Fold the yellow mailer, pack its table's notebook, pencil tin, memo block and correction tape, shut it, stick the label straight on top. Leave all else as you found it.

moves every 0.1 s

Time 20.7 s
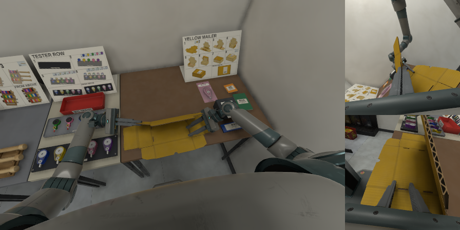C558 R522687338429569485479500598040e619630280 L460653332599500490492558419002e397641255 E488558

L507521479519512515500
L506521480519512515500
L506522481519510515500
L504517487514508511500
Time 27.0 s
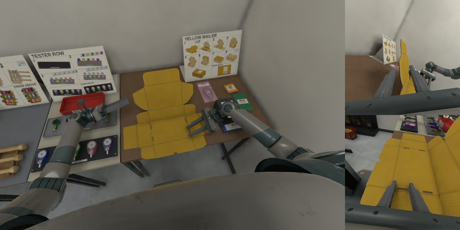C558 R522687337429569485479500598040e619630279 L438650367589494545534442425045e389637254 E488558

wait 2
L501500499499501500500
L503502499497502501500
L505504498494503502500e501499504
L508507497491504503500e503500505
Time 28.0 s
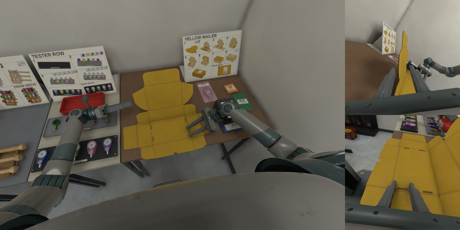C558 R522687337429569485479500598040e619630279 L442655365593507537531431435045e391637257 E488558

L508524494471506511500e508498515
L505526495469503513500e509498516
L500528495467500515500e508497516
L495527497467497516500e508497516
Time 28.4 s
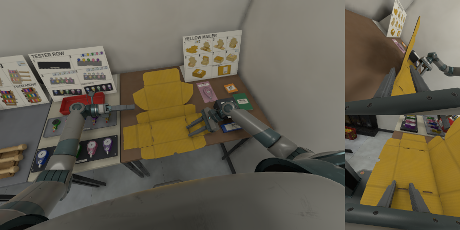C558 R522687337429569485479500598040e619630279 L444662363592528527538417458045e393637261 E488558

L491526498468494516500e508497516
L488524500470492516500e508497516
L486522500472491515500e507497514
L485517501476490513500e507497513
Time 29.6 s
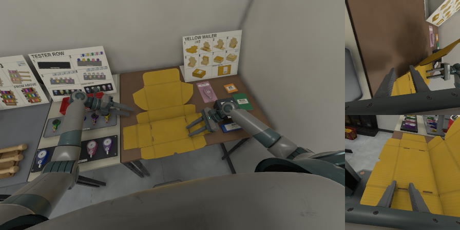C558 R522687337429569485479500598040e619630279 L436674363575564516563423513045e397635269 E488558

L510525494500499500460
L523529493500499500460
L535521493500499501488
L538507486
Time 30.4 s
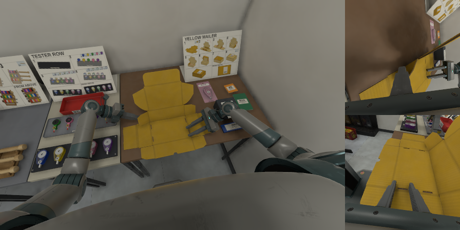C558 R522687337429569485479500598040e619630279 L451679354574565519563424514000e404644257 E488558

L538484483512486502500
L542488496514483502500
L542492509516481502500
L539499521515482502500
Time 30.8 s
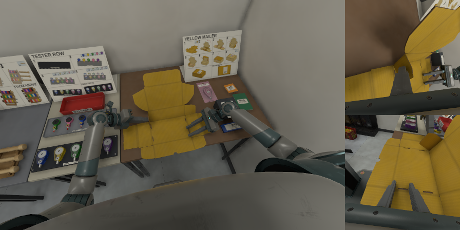C558 R522687337429569485479500598040e619630280 L463675351567563540563424514000e414650242 E488558

L534506529513484502500
L527512532509489502500
L520516530
L512514522
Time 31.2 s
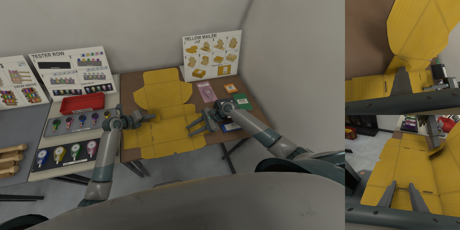C558 R521687338429569485479500598040e619630280 L472677359559559555563423514000e427653240 E488558

L505508511
L498497495e503502495
L492488482500501500500
L485485473497504499500
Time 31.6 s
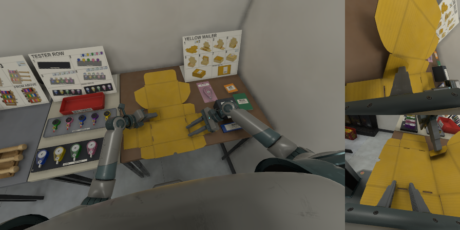C558 R521687337429569485479500598040e619630279 L473678361558559556563424514000e428653240 E488558

L478485470493508498500
L470490472490512498500
L464493475489514497500
L458495475490513498500
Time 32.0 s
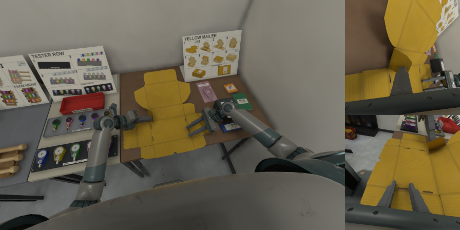C558 R521687338429569485479500598040e619630280 L465674352564561546563424514000e418652239 E488558

L457494476491511498500
L468495481494508499500
L481496489
hold
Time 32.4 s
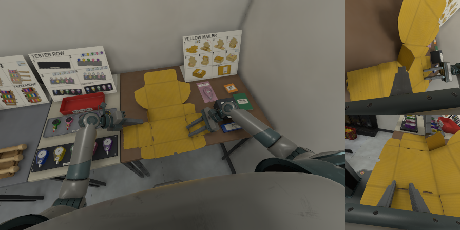C558 R522687338429569485479500598040e619630280 L455673346569563534563424514000e406648240 E488558

L498499499
hold
hold
R500494498500500497490 L511501481504501501500
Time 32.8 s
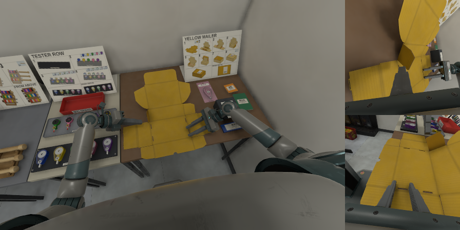C558 R521687337429569485479500598040e619630279 L454673346570563533563424514000e405648240 E488558

R497478500 L523502462507502502500e512508457
R484472509 L533503445510503503500e517510438
R469472517 L537501439512504503500e520507432
R457483524 L539503437512504503500
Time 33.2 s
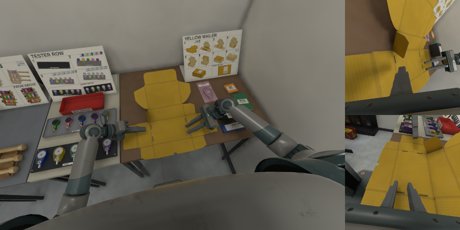C558 R518681339431571485479500598030e618629282 L462674332569563537566425506000e409651224 E488558

R452494528501499500500 L540505440512504503500
R455507527 L543510443512504503500
R463518523 L546513446512504503500
R475522514 L549517449512504503500e532493438
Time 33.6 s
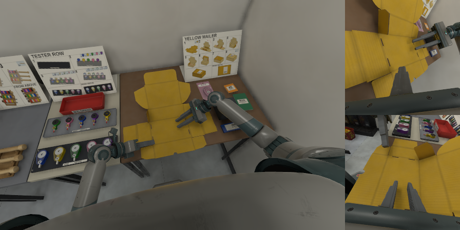C558 R504681347431571485478500598030e605634292 L475676314568560542568427493000e417651203 E488558

R487520507 L551519451513504503500e534491442
R495517502 L553522454513504504500
R499515500 L551522457512504504500
R500515499 L537517469508503503500
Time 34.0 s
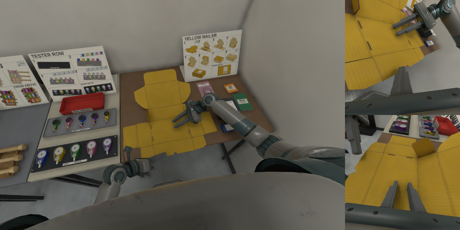C558 R501687349431571485478500598030e600635293 L489682302568557546570431482000e427648186 E488558

R500516499 L521509482
R500517499 L508504493502501500500
hold
hold
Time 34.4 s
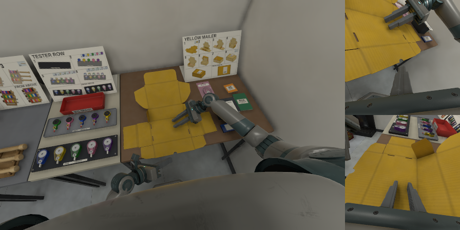C558 R500687351429569485478499598030e600636295 L497685297568556548571434477000e430646183 E488558

hold
hold
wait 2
L499499502
L498500503
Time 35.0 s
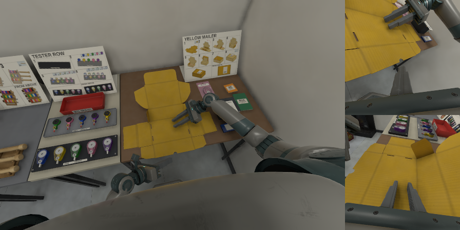C558 R500687351429569485479499598030e600636295 L497685297568555548571434477000e430646183 E488558

hold
L499500502
hold
hold
L500514503
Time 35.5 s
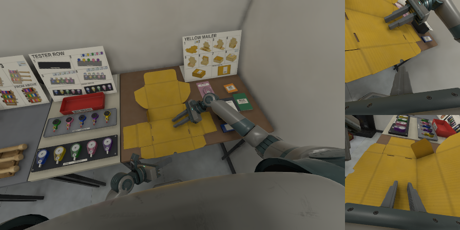C558 R500687351429569485479499598030e600636295 L496685297568556548571434477000e430646183 E488558

L499526506
L498526512
L497516515
L497504513
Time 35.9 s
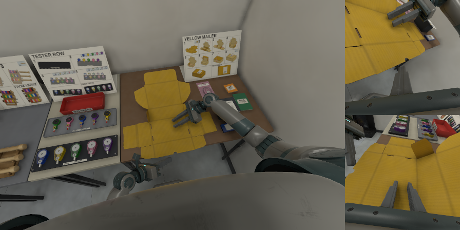C558 R500687351429569485479499598030e600636295 L496692299568555548571434476000e428647186 E488558

L498496509
L499491505
L499486504e505501502
L498480508
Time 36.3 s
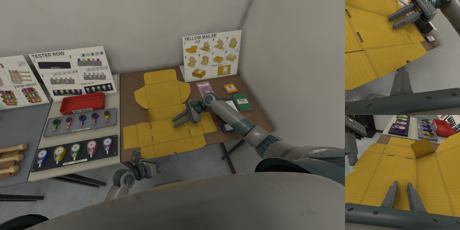C558 R500687351429569485479499598030e600636295 L496690302568556548571434477000e428648188 E488558

L497476514500500500500
L496475520
L494475527
L494476533500499500500
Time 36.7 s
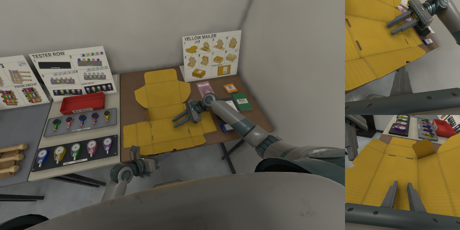C558 R500687351429568485479499598030e600636295 L495683305568556547571433477000e429649192 E488558

L493477537498499499500
L492480540492499498500
L492484541486499497500e502512560
L491493542482499496500e502510567
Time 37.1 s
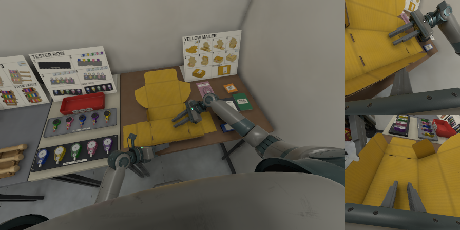C558 R500687351429569485479499598030e600636295 L493677315569558543570431481000e428653205 E488558

L491502543480499496500e501507569
L492509539480500496500e500504563
L492514533482500496500
L494513523487500498500
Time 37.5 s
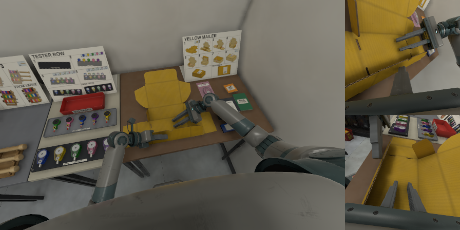C558 R500687351429569485479499598030e600636294 L490678327572562531566425496000e428655225 E488558

L496507511494499499500
L500497496504499502500
L501489483512499503500
L499485472515499504500
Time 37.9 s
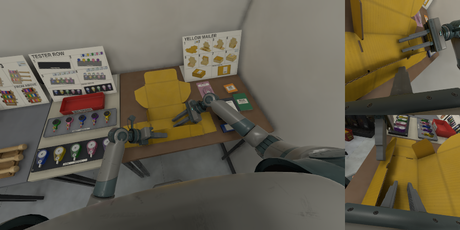C558 R500687351429568485479499598030e599636294 L490679328572563529566425498000e428655226 E488558

L493486464513499503500
L478489462504500501500
L462493464495500499500
L448499470488500497500e460491483
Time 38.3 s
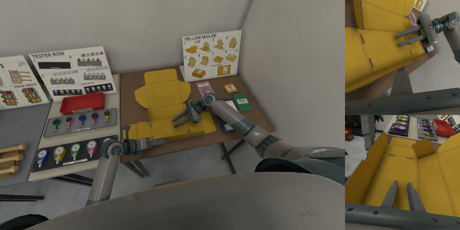C558 R500687351429568485479499598030e599636295 L485674316570561536568427491000e423653212 E488558

L441506475485500497500e457490490
L438510478484500496500e456488494
L437514480484501496500e455487496
L438518481484500496500e458487498
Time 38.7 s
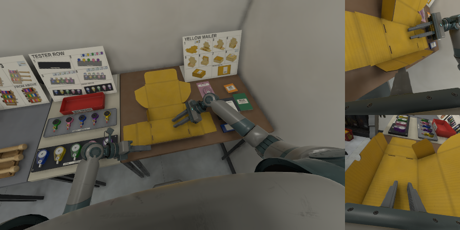C558 R500687351429569485479499598030e600636294 L469676309572564527566425502000e410650208 E488558

L442521483485500497500e463487500
L458517487489500498500
hold
hold
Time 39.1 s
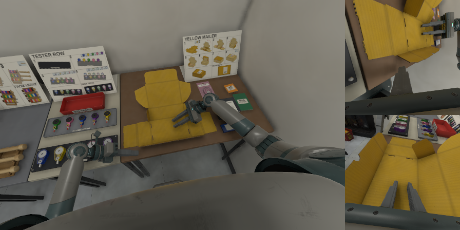C558 R500687351429569485479499598030e600636294 L452682304575564517563423513000e401646208 E488558

hold
hold
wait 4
L501501500
hold
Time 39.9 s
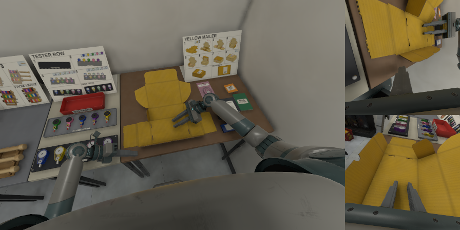C558 R500687351429569485479499598030e600636294 L452683303575564517563423514000e400646208 E488558

hold
L515498510499501500500
L527495520499502500500
L528491532
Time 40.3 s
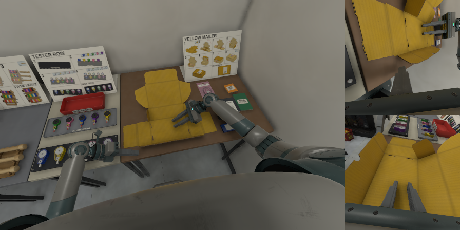C558 R500687351429569485479499598030e600636295 L455682306575564516563423514000e402647211 E488558

L519488538
L512485540
L512485541
L519486536e514505539
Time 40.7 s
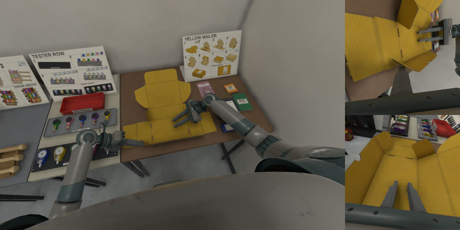C558 R500687351429569485479499598030e600636294 L460679317575565515563424513000e404649224 E488558

L528487531
L537489519
L541493508
L542498496
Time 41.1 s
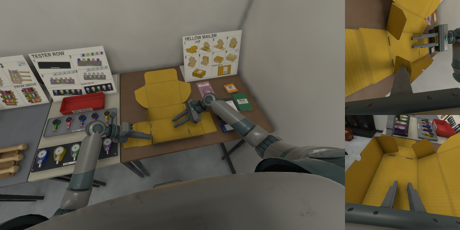C558 R500687351429568485479499598030e600636294 L469675324575565515563424513000e410651233 E488558

L541503487
L536509481
L530512480
L520510484
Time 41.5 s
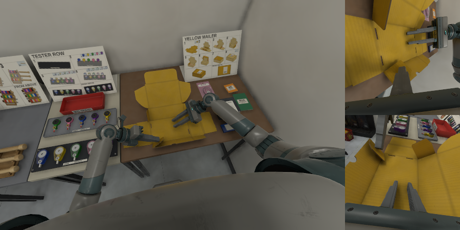C558 R500687351429569485479499598030e600636294 L480676321575565515563424513000e416652229 E488558

L509505493
L493496506
L478489517e489497516
L462488522e480494520
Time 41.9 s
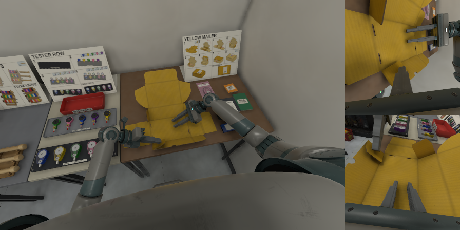C558 R500687351429569485479499598030e600636294 L481677320575564515563424513000e416653229 E488558

L452491520e474492517
L443494513e467490509
L441497506e466490501
L454498502
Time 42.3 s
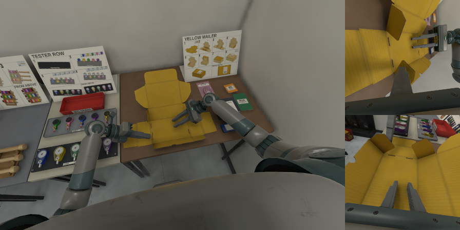C558 R500687351429568485479499598030e600636294 L465675325575564515563424513000e408650232 E488558

hold
hold
L497500500
hold
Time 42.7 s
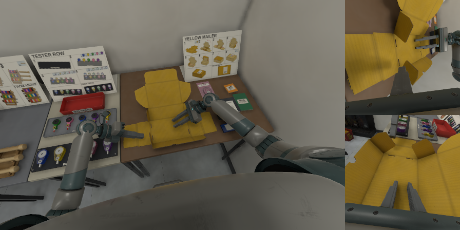C558 R500687351429569485479499598030e600636294 L459674325575564515563423513000e404649232 E488558

hold
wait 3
L500500499
hold
hold
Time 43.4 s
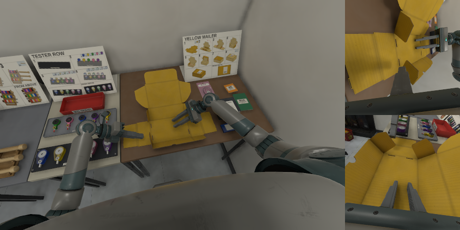C558 R500687351429569485479499598030e600636294 L458675324575564515563424513000e404649232 E488558

hold
R506496497499500496470 L499496505494497497540
R509479498498502496500 L498492510488495494540
R515472501494507496500 L497489515482492491540
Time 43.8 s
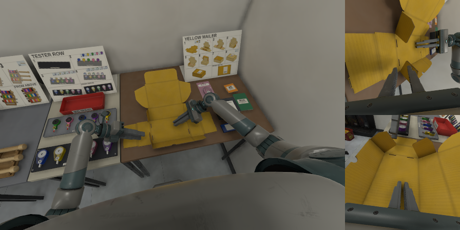C558 R501687350430570484479500598008e601635294 L458674325576564514562423516031e404649233 E488558

R520470505491513497500 L497487516480491490540
R527480505487517497500 L497486514479491489540
R530488505485519497500 L497486514480491489540
R532492507484520497500 L497486515479491489532
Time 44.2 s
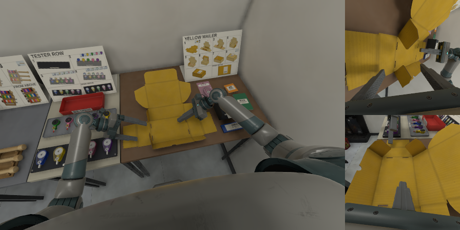C558 R507679351431571487492511599000e607632292 L457670329581558509551423538111e404647240 E488558

R532494508484520497500e514495492 L497487516479491490500
R533494509484521497500 L497487517479491490500
R533495508484521497500 L497488516479491490500
R533494508484521497500 L499488515480491490500
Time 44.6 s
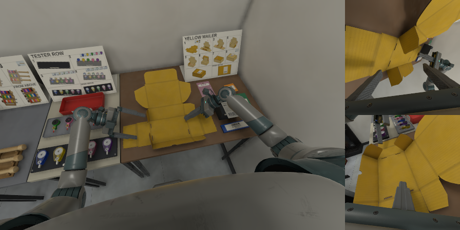C558 R517677354430571490514528595000e612630289 L456666334587549505537429559128e405646248 E488558

R532494508484520497500 L501489513479491490500
R532495509484520497500 L503490512480491490500e503496515
R531496510483520497500 L504491511479490489500e498496512
R529497513484521498500 L506491511479490489500e499497509
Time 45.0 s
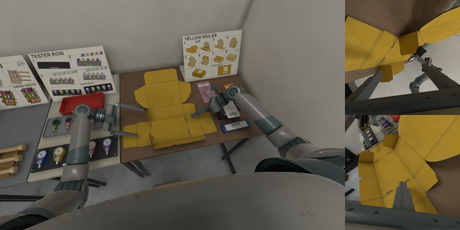C558 R529675357431572493538544581000e617627288 L456663339592539503521442579128e406645253 E488558

R528498515484521497500 L508492510479490489500
R526500518484521497500 L510493509479491490500
R524501521484520497500 L513494508480491490500
R521503524484520497500 L515495507480491490500
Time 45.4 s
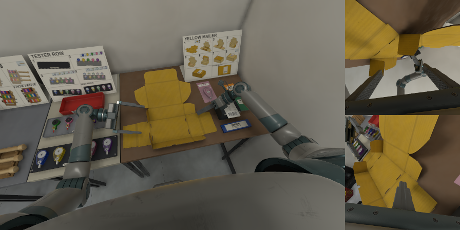C558 R537675363432573496556556562000e619625288 L459660342596529505507460592128e408645255 E488558

R518504526484520497500 L516496506480491489500
R512505526484521497500 L518497504479491489500
R505506527484521497500 L519497504479490489500
R497507527484521497500 L519497504479490490500
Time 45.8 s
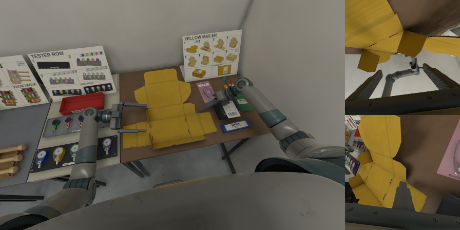C558 R542677371433574498568563537000e617625293 L465660344598519509494482598128e413647254 E488558

R491506526485519497500 L520497504479491490500
R491505519489514497500 L519498503479491489500
L518500502480491490500
L514507500485493492500
